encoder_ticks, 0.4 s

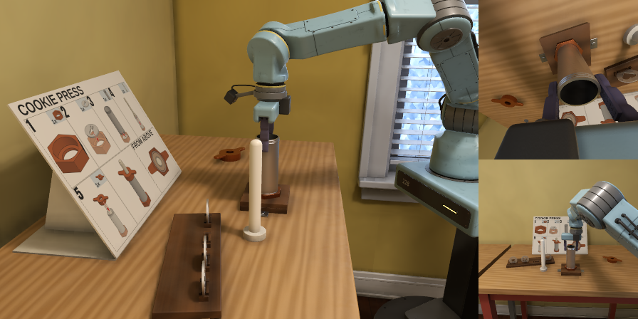R joints -39 52 -61 78 19 90 158, 646 85 1000, 1 -1 -100, 45 89 0, 50. Torso joints 502. Base. Camera 918 922 1256, -23 -92 -33, -97 24 0
1601,2644,1353,2935,2265,3068,3842,50,502,0,0,2048

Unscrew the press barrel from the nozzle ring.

1601,2644,1354,2934,2262,3068,3839,41,502,0,0,2048
